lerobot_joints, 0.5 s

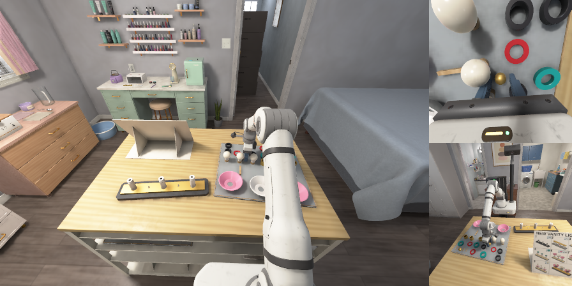R joints 1 51 77 0 52 -82, 707 -15 845, -1 -1 -100, 99 -16 -1, 39. Torso joints 471. Base. Camera 10 153 1514, 78 2 -63, 3 -100 0
{"j1.pos": 1.2, "j2.pos": 50.7, "j3.pos": 77.3, "j4.pos": -0.4, "j5.pos": 52.4, "j6.pos": -82.0, "grip.pos": 36, "t1.pos": 471.3, "forward.pos": 0.0, "left.pos": 0.0, "turn_left.pos": 0.0}

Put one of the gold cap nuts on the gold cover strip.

{"j1.pos": 1.2, "j2.pos": 50.8, "j3.pos": 77.3, "j4.pos": -0.4, "j5.pos": 52.1, "j6.pos": -81.9, "grip.pos": 16, "t1.pos": 471.3, "forward.pos": 0.0, "left.pos": 0.0, "turn_left.pos": 0.0}
